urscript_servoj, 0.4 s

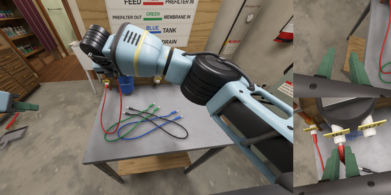R joints 128 -8 -83 58 -118 86 67, 654 91 190, 56 -1 -83, -2 -100 0, 11. L joints 111 79 -57 134 -104 87 52, 466 350 201, 58 0 -82, 0 -100 -1, 28. Torso joints 356. Base. Head -7 43. Camera 213 -10 442, 73 -9 -68, -12 -99 0
servoj([2.2379, -0.1440, -1.4498, 1.0199, -2.0587, 1.4976, 1.1673]) # right
rq_move(229) # right
servoj([1.9397, 1.3838, -0.9996, 2.3321, -1.8079, 1.5203, 0.9096]) # left
rq_move(189) # left
set_torso([0.356])
set_base([0.000, 0.000, 0.0000])
set_head([-0.1189, 0.7521])

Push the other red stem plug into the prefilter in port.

servoj([2.2348, -0.1658, -1.4510, 0.9439, -2.0655, 1.4556, 1.1157]) # right
rq_move(255) # right
servoj([1.9372, 1.3822, -1.0018, 2.3260, -1.8100, 1.5172, 0.9057]) # left
set_base([0.000, 0.000, 0.0001])
set_head([-0.1171, 0.7519])
